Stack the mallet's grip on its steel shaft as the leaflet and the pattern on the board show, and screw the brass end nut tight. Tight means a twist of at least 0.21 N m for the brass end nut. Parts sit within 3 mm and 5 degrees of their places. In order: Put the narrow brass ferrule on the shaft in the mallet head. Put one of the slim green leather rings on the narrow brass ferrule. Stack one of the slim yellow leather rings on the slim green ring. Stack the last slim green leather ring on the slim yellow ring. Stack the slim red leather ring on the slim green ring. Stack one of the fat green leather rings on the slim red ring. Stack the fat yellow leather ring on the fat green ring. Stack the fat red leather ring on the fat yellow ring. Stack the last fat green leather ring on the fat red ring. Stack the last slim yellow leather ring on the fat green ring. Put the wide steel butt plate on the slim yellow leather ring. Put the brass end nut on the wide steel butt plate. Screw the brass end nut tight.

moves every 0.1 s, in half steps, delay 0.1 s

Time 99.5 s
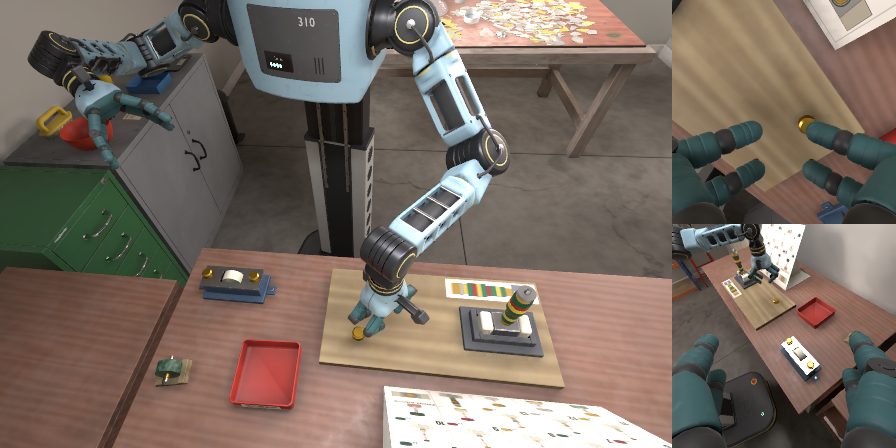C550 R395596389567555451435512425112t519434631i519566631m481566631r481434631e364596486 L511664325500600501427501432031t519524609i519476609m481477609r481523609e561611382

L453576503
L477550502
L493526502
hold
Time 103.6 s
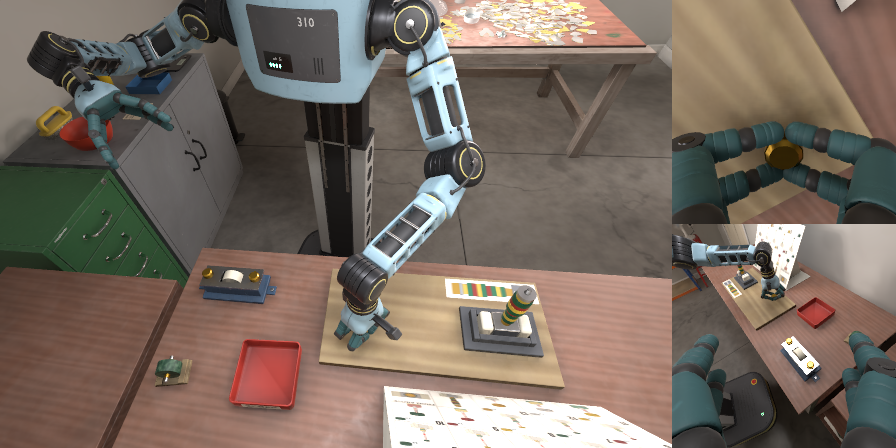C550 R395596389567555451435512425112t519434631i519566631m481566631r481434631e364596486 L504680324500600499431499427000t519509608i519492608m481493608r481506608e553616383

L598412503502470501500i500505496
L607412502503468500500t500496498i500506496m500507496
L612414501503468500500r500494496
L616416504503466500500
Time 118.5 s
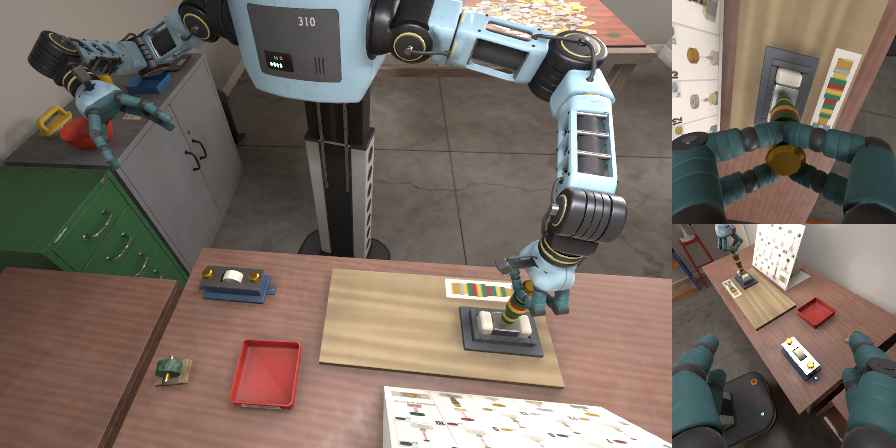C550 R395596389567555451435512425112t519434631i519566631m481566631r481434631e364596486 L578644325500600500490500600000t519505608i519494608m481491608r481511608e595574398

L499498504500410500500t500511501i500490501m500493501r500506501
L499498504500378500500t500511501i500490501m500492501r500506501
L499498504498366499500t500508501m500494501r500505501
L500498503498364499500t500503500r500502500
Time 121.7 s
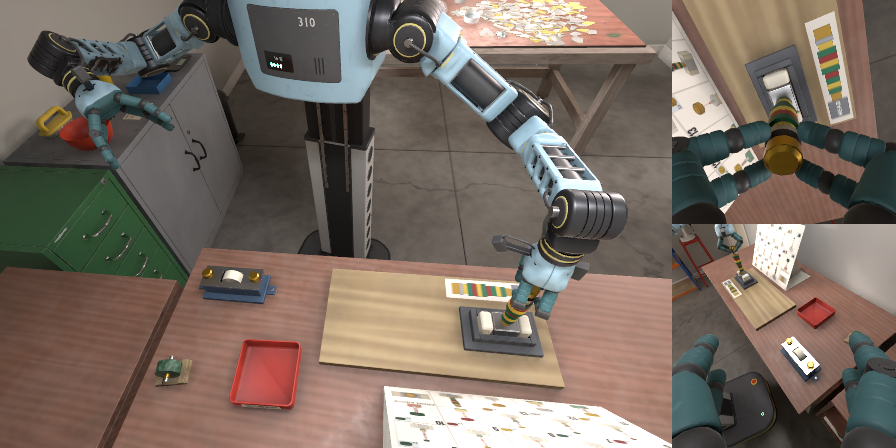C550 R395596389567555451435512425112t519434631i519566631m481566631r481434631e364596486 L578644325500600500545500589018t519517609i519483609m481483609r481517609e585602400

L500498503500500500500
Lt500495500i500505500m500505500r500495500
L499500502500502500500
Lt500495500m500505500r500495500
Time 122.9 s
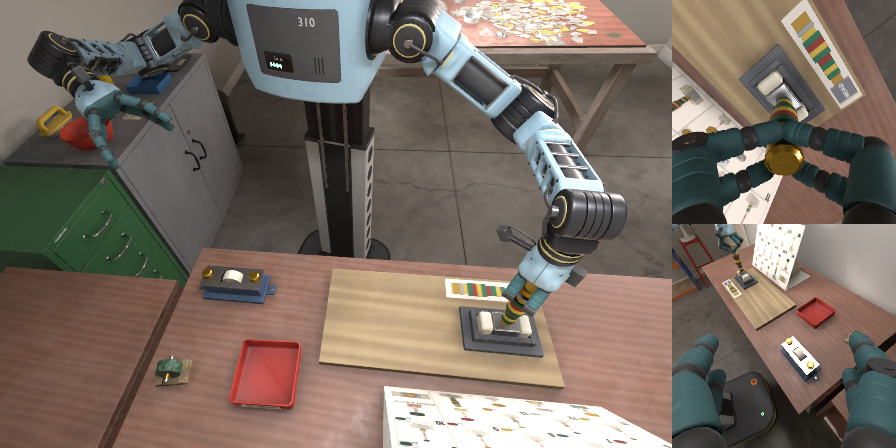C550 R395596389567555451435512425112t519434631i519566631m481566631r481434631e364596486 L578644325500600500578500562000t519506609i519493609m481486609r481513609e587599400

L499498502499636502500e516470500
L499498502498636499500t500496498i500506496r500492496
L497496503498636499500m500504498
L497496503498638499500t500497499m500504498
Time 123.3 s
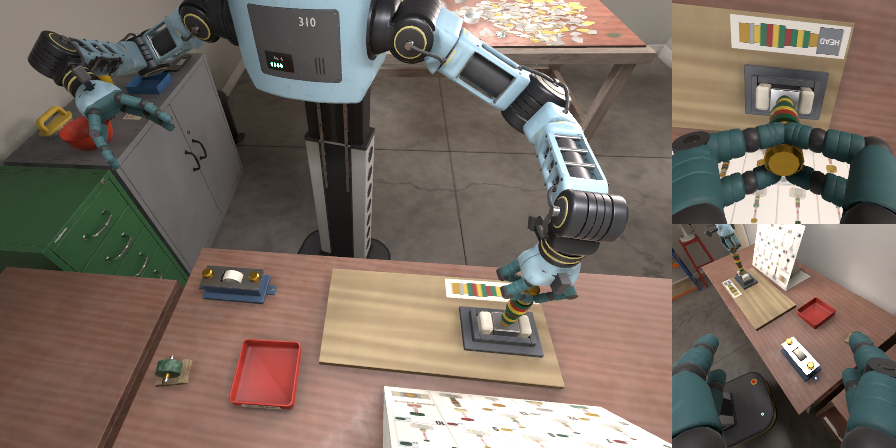C550 R395596389567555451435512425112t519434631i519566631m481566631r481434631e364596486 L579644325500600500599500487000t519504607i519495607m481491606r481508607e590594401

L497496503500638500500t500497498i500505497r500494497e510474498
L497496503500638500500
L497496503500636500500
L499496504500636500500
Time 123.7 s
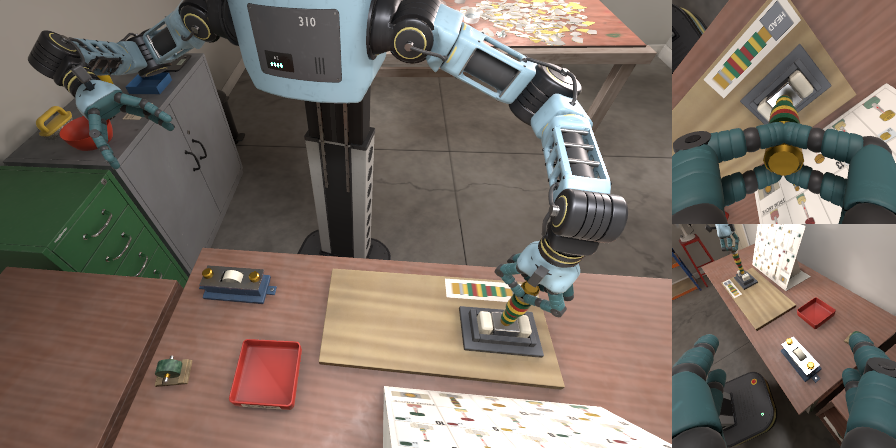C550 R395596389567555451435512425112t519434631i519566631m481566631r481434631e364596486 L579644325500600500558500418000t519504607i519496607m481491607r481508607e592589400

L497496503499636502500
L497496503499636502500e506482499
L497496503497638500500
L499496504498638499500
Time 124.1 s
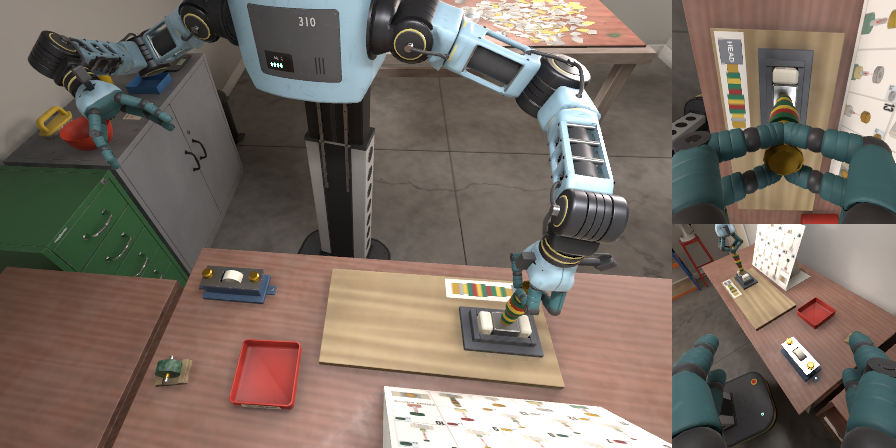C550 R395596389567555451435512425112t519434631i519566631m481566631r481434631e364596486 L579644325499600500481500402000t519504607i519496607m481491607r481507607e594584400

L499496504498638499500
L497496503500636500500
L497496503499636502500
L497496503499636502500e501490496
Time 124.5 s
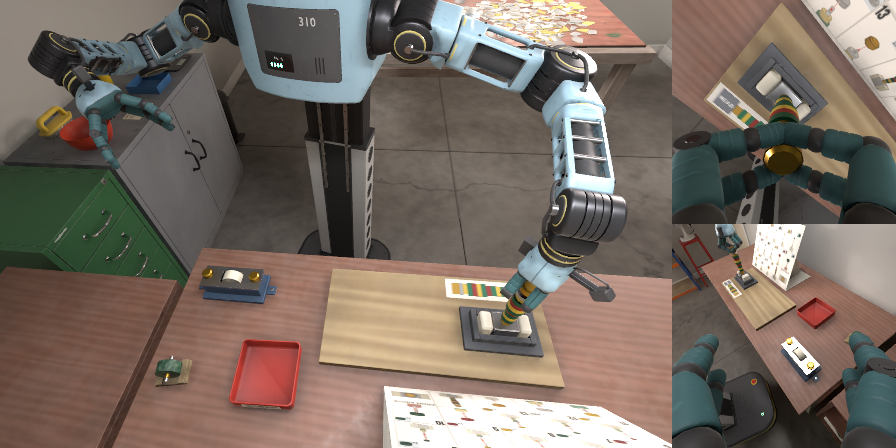C550 R395596389567555451435512425112t519434631i519566631m481566631r481434631e364596486 L579644325500600500415500447000t519504607i519496607m481491607r481507607e595581400

L499496504497636500500
L499496502498636499500
L500496503498638499500
L500496503500638500500
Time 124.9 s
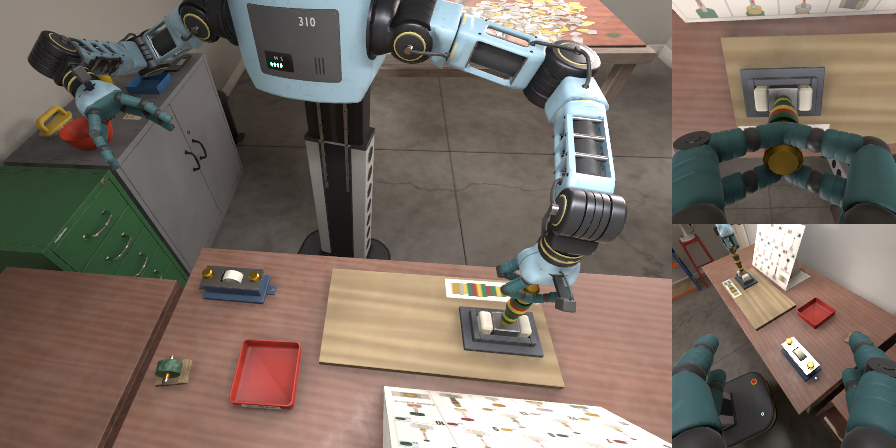C550 R395596389567555451435512425112t519434631i519566631m481566631r481434631e364596486 L578644325500600500403500525000t519504607i519496607m481491607r481507607e595579399

L500496503500638500500
L500496503500636500500
L499496504500636500500
L499496504499612502500
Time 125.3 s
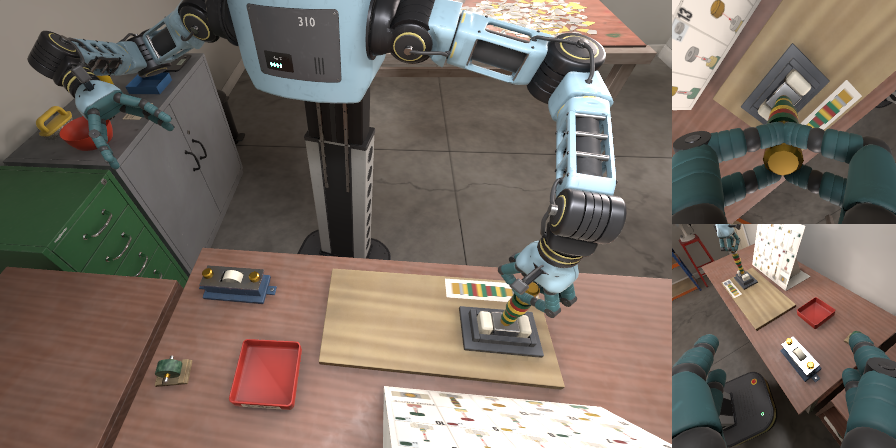C550 R395596389567555451435512425112t519434631i519566631m481566631r481434631e364596486 L578644325500600500452500588000t519504607i519496607m481491607r481507607e595575398

L500496503499570502500
Le500506503
Lt500497499i500505497m500504498r500496497
Lt500498499i500504498m500503498r500497498
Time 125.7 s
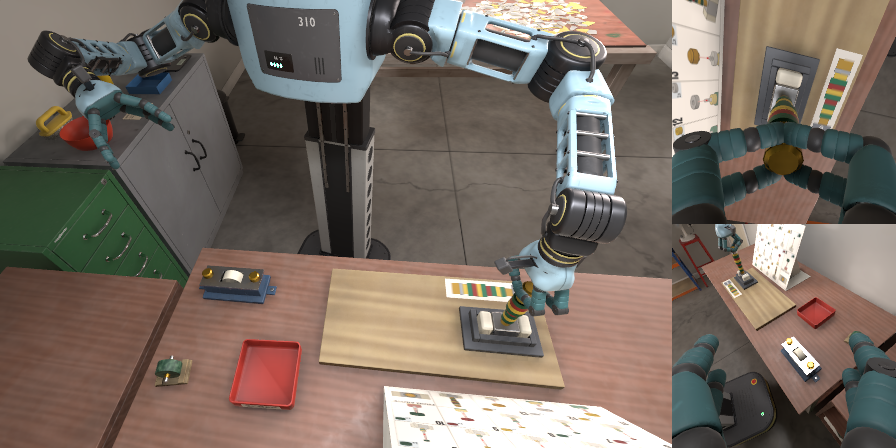C550 R395596389567555451435512425112t519434631i519566631m481566631r481434631e364596486 L578644325499600500491500600000t519504607i519496607m481491607r481507607e595575399

hold
L500496503t500497499m500503498r500496498
hold
hold
L500494503
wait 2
Lt500496497i500506496m500505497r500494496
Li500507495m500506496
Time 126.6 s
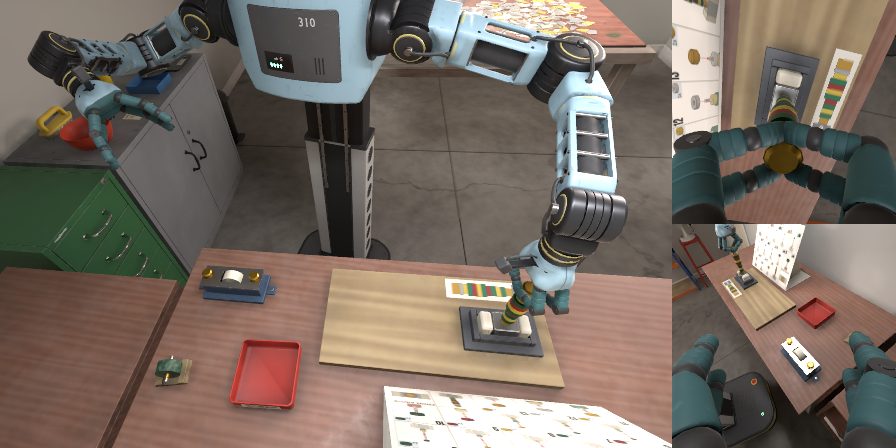C550 R395596389567555451435512425112t519434631i519566631m481566631r481434631e364596486 L578644325499600500491500600000t519503609i519496608m481491608r481507608e595576399

Lr500493496
Lm500506496
Lt500500498i500502497m500503498r500497497
L500496503500492500500t500508500i500494500m500497500r500505500
L500496503500454500500t500513501i500488501m500492501r500509501
L500496503500410500500t500512501i500487501m500492501r500510501
L499498504500378500500t500509501i500489501m500493501r500509501
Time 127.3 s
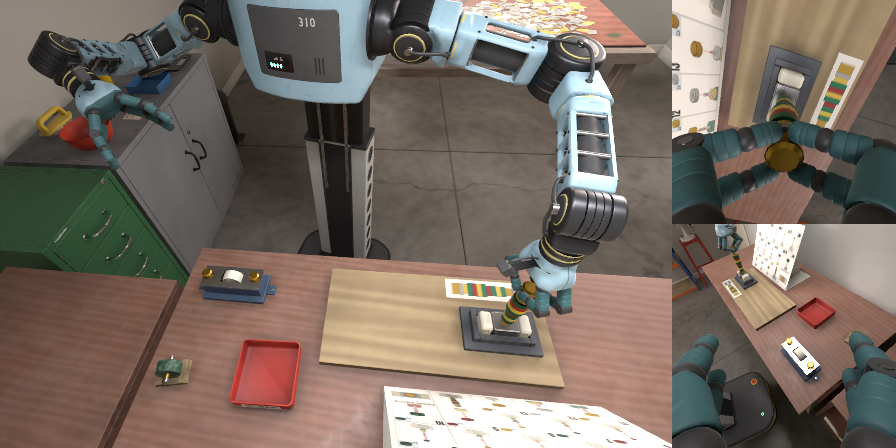C550 R395596389567555451435512425112t519434631i519566631m481566631r481434631e364596486 L578644325499600500477500597007t519513609i519489609m481487609r481512609e595575399

L499498504500366500500t500503500m500497500r500505500
L499500504500364500500i500499500m500499500r500501500
L500500503500364500500
L500500503500364500500t500499500e497516500
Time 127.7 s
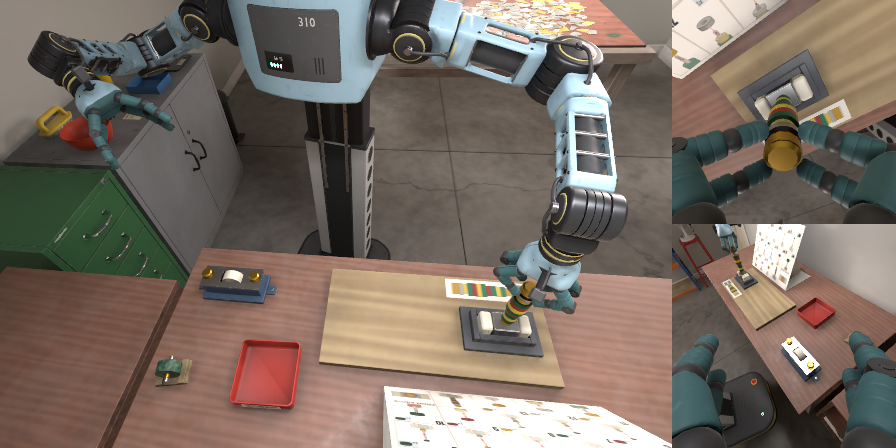C550 R395596389567555451435512425112t519434631i519566631m481566631r481434631e364596486 L578644325500600500415500552020t519518609i519481609m481483609r481518609e595577399

L500498503500364500500r500499500
L500498503500362500500
L499498504500362500500
L500498503500364500500
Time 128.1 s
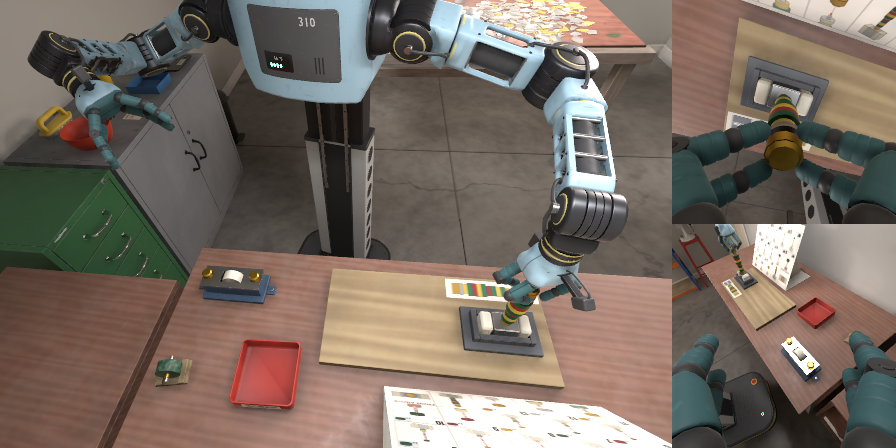C550 R395596389567555451435512425112t519434631i519566631m481566631r481434631e364596486 L579644325500600500404500474018t519517609i519482609m481483609r481517609e595579399

L500498503500364500500
L499498502500364500500e494520501
L499498502500362500500
L499500504500362500500
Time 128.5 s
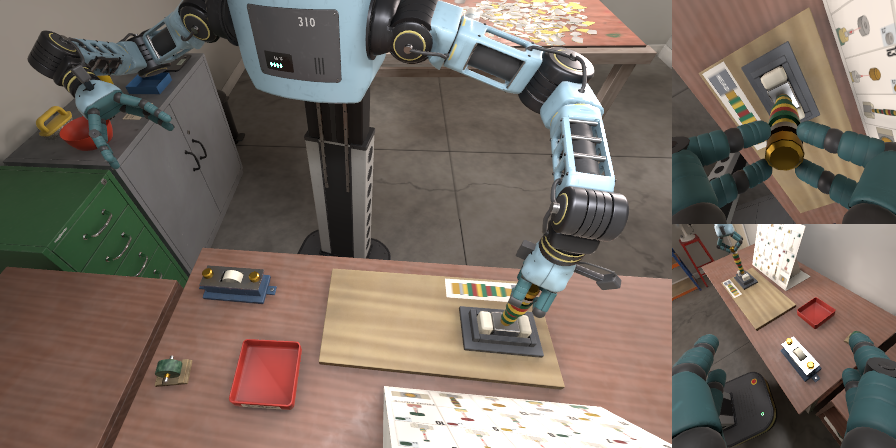C550 R395596389567555451435512425112t519434631i519566631m481566631r481434631e364596486 L579644325500600500453499412018t519517609i519482609m481483609r481517609e594582400

L500500503500364500500
L499500504502364501500
L500498503503364500500e491524498
L500498503501362498500
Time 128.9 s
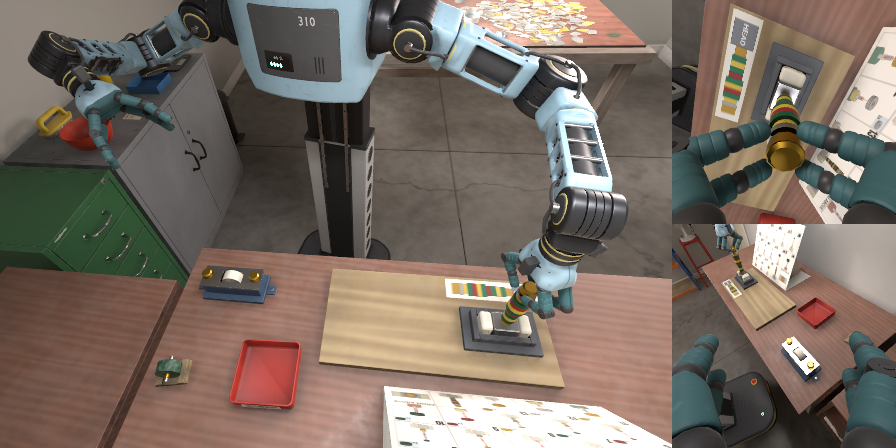C550 R395596389567555451435512425112t519434631i519566631m481566631r481434631e364596486 L578644325499600500532500405018t519517609i519482609m481483609r481517609e594585400

L499498502501364498500
L499498502500364500500
L500498503500364500500e486532501
L500500503500362500500
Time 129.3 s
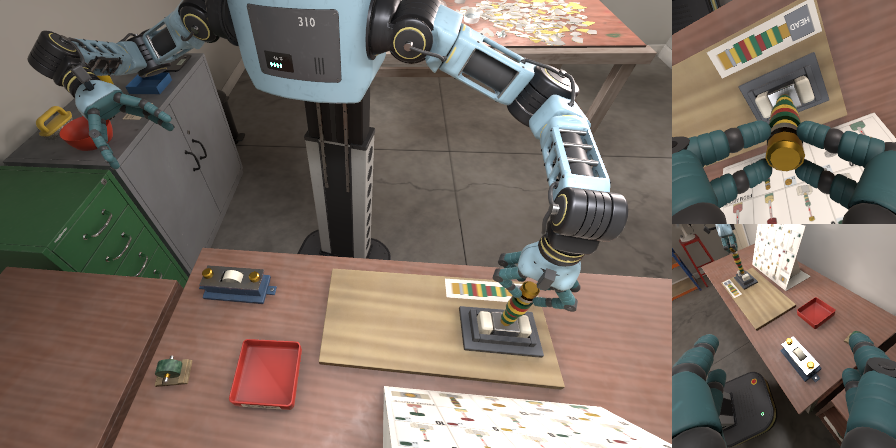C550 R395596389567555451435512425112t519434631i519566631m481566631r481434631e364596486 L578644325500600500591500458018t519517609i519482609m481483609r481517609e592590400

L500500503500362500500
L500500503500364500500
L499498502500364500500
L499498502500364500500
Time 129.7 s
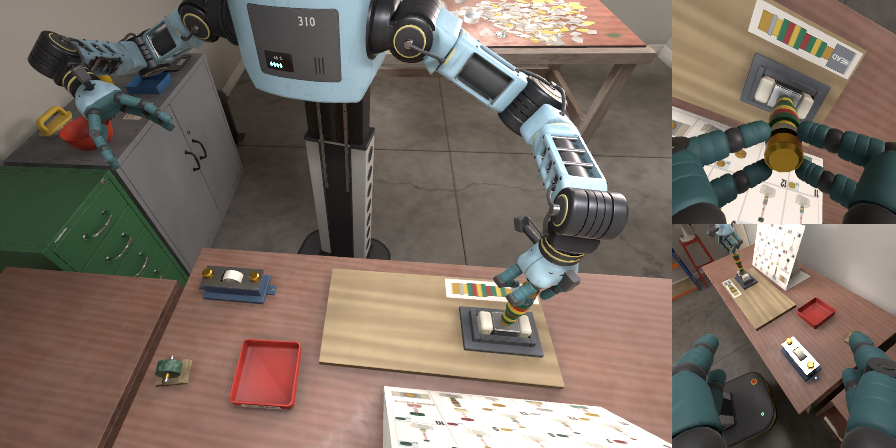C550 R395596389567555451435512425112t519434631i519566631m481566631r481434631e364596486 L579644325499600500593501538018t519517609i519482609m481483609r481517609e589595401

L499498502500370500500e478534495
L500498503500408500500
hold
L500500503500484500500
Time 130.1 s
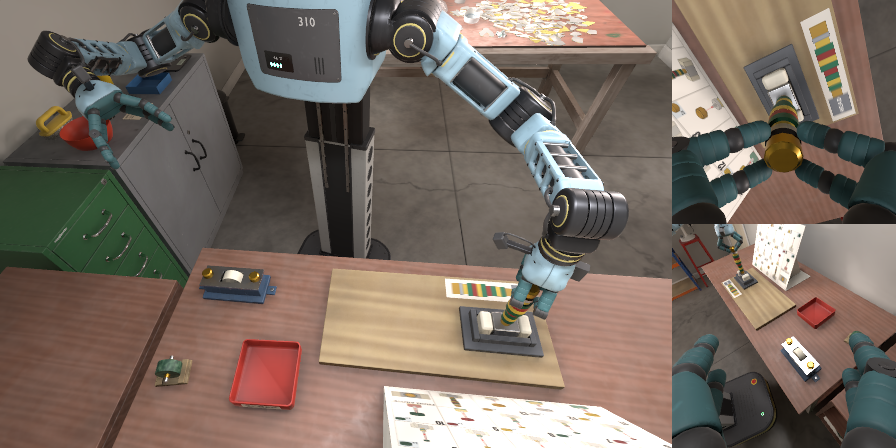C550 R395596389567555451435512425112t519434631i519566631m481566631r481434631e364596486 L578644325500600500548500588018t519517609i519482609m481483609r481517609e586601400

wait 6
L499500502
hold
hold
hold
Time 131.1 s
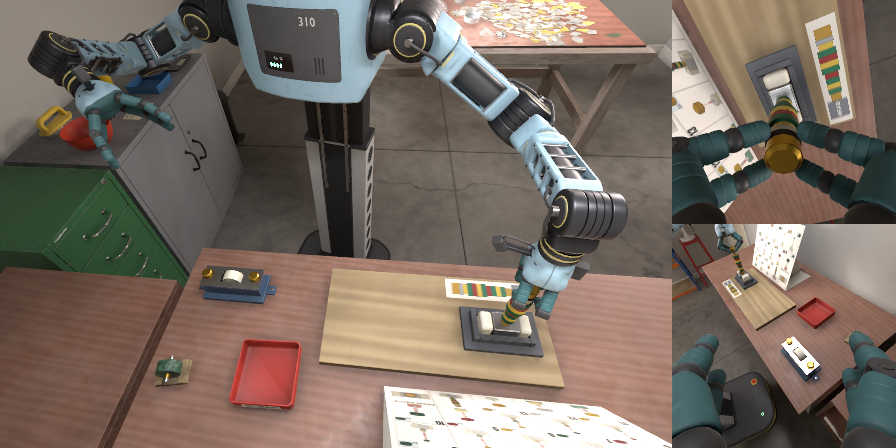C550 R395596389567555451435512425112t519434631i519566631m481566631r481434631e364596486 L578644325500600500545500589018t519517609i519482609m481483609r481517609e586601400

Lt500495500i500505500m500505500r500495500
L500498503500502500500
Lt500495500i500505500m500505500r500495500
Lt500495500i500505500m500505500r500495500
L500500503500502500500t500495500i500505500m500503500r500500499
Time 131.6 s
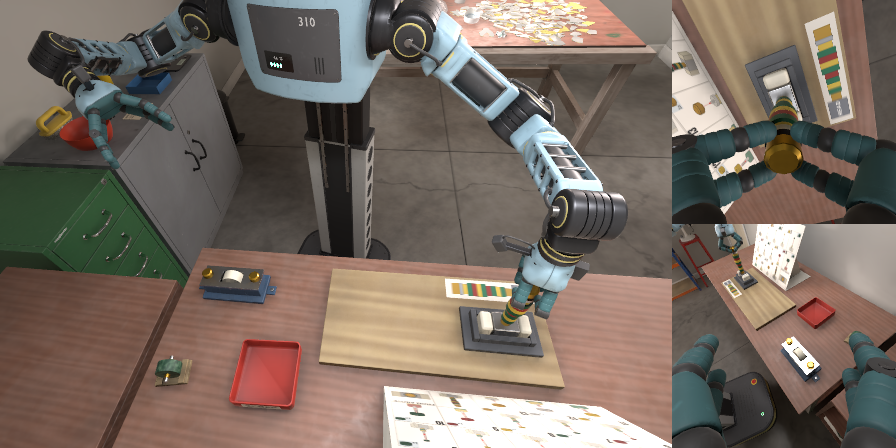C550 R395596389567555451435512425112t519434631i519566631m481566631r481434631e364596486 L578644325500600500546500589008t519512609i519487609m481487609r481513610e586601400

L500500503500510500500t500495500i500505500m500499500
L500500503500546500500t500495500i500505500
L500498503500590500500t500500499i500505500
L500498500498620499500t500499498i500502498m500505498r500496498
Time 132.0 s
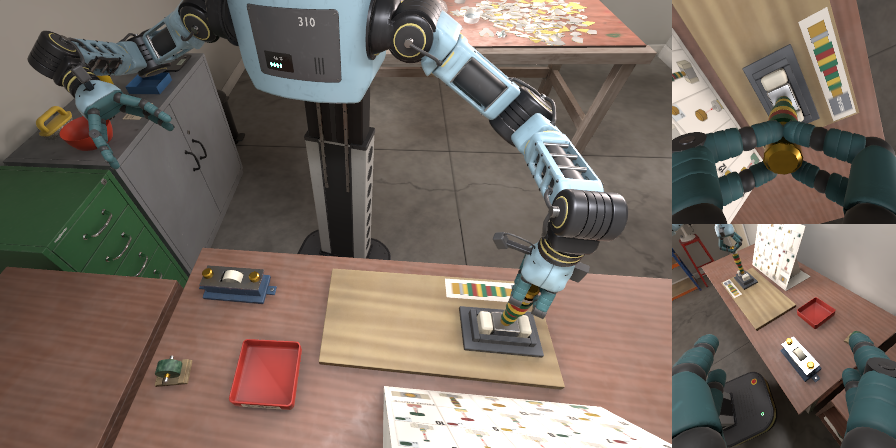C550 R395596389567555451435512425112t519434631i519566631m481566631r481434631e364596486 L578644325500600500558500581000t519506610i519492610m481487609r481514609e586600400

L500498503500634500500t500497497i500505495m500509496r500492496
L500498503499636502500t500494496i500507493m500511494r500490495e516470500
L500498503499636502500
L500498503499636502500i500507495
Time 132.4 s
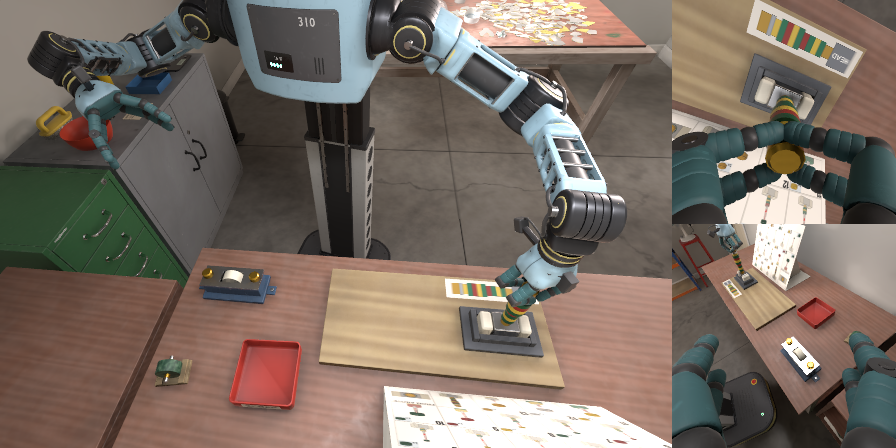C550 R395596389567555451435512425112t519434631i519566631m481566631r481434631e364596486 L578644325500600500599500516000t519506608i519493608m481492608r481509607e590595401

L500496503498638499500
L500496503498638499500
L499496502500638500500e510474498
L497496503500636500500
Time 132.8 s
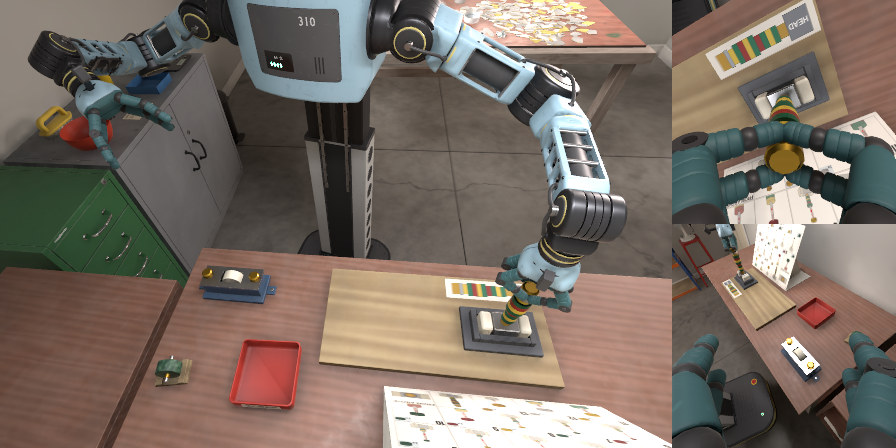C550 R395596389567555451435512425112t519434631i519566631m481566631r481434631e364596486 L579644325500600500580500439000t519505608i519493608m481493607r481508607e592589400

L497496503500636500500
L497496503499636502500
L497496503499638502500e506482499
L499496502497638500500
